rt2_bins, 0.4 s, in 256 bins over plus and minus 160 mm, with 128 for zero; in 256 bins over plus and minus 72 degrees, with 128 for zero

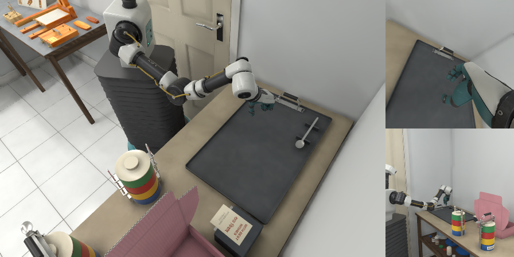R 653 -334 923, 1 0 -100, 75 66 1, 42, tips 15 18 124, 24 75 125, 6 75 125, -10 40 66, -22 39 59. Base. Camera 579 -1031 1649, -19 60 -77, 98 19 -9

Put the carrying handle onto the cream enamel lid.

0 130 127 126 128 128 128 144 128 128 128 128 128 128 128 128 128 128 128 128 128 128 128 155 111 144
